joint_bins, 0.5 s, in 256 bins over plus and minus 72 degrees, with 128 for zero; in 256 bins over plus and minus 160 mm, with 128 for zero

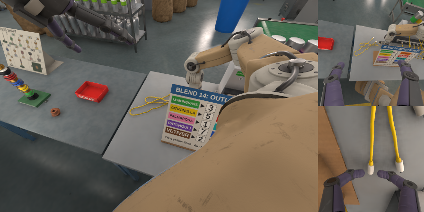R joints 67 66 -105 79 -68 -6 170, 234 -548 17, -25 -11 -96, 42 -91 0, 26, tips 0 -22 130, 0 21 131. L joints 141 -10 -108 71 -30 43 -116, 365 -166 501, 11 -57 -82, -83 -51 25, 126, tips 0 75 146, 0 -74 147. Torso joints 605. Base. Head -45 52. Camera 69 -57 647, 43 -43 -79, -71 -71 0

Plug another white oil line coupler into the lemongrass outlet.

124 125 128 123 132 129 127 54 128 128 128 128 128 128 128 128 128 128 128 128 128 255 128 128 128 128 128 128 128 128 128 128 128 128
